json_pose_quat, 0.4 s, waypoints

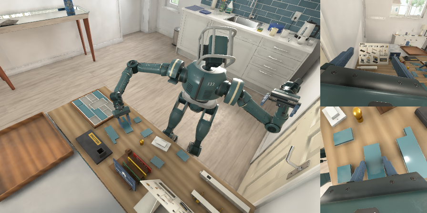R 479 -362 22, 30 56 -77, 88 -48 0, 49. L 323 380 455, 95 -32 -7, -32 -93 -18, 110. Base. Camera 1057 99 936, -66 -26 -70, -45 89 9
{"right": {"position": [0.479, -0.362, 0.022], "rotation": [0.172, -0.810, -0.480, -0.290], "gripper": 0.049}, "left": {"position": [0.323, 0.380, 0.455], "rotation": [0.048, 0.708, -0.183, 0.680], "gripper": 0.110}, "base": [0.000, 0.000, 0.000]}

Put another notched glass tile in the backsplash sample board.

{"right": {"position": [0.477, -0.377, 0.053], "rotation": [0.154, -0.838, -0.430, -0.300], "gripper": 0.040}}
